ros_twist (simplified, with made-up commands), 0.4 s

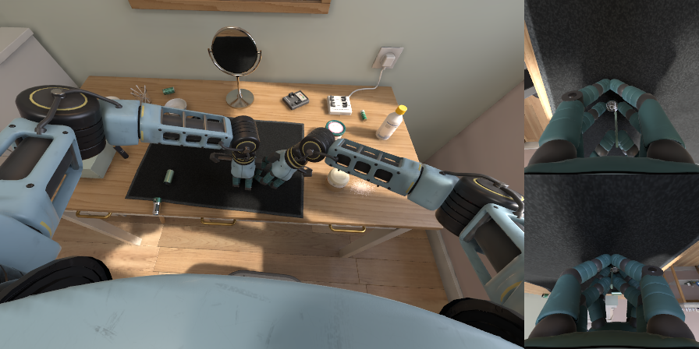R 442 34 36, 0 57 -82, -100 0 0, 0, tips 19 -7 131, 19 6 130, -19 8 131, -19 -8 131. L 435 96 20, 1 8 -100, 100 0 1, 0, tips 19 4 132, 19 -8 133, -19 -15 131, -19 17 131. Base. Head 6 60. Camera 120 7 618, 49 5 -87, 10 -100 0

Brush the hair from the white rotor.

right_twist: {linear: {x: 0.000, y: 0.021, z: 0.001}, angular: {x: 0.00, y: 0.00, z: 0.00}}
right_gripper: {position: 0.000}
right_thumb: {thumb_x: 0.000, thumb_y: 0.000, thumb_z: 0.000}
right_index: {index_x: 0.000, index_y: 0.000, index_z: 0.000}
right_middle: {middle_x: 0.000, middle_y: 0.000, middle_z: 0.000}
right_ring: {ring_x: 0.000, ring_y: 0.000, ring_z: 0.000}
left_twist: {linear: {x: 0.000, y: 0.000, z: 0.000}, angular: {x: 0.00, y: 0.00, z: 0.00}}
left_gripper: {position: 0.000}
left_thumb: {thumb_x: 0.000, thumb_y: 0.000, thumb_z: 0.000}
left_index: {index_x: 0.000, index_y: 0.000, index_z: 0.000}
left_middle: {middle_x: 0.000, middle_y: 0.000, middle_z: 0.000}
left_ring: {ring_x: 0.000, ring_y: 0.000, ring_z: 0.000}
cmd_vel: {linear: {x: 0.000, y: 0.000}, angular: {z: 0.000}}
head: {pan: 0.00, tilt: 0.00}
